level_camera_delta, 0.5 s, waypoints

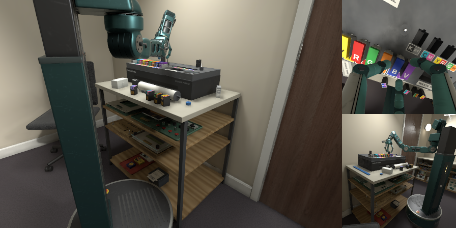R -61 111 1280, 0 100 -2, 65 -1 -76, 53, tips 0 -29 153, 32 18 154, -33 19 154. Base. Camera 1107, 1 38 92, 100 -2 0

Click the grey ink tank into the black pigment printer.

R689489415499553504491t500499500i495497499m507496499 B500500500
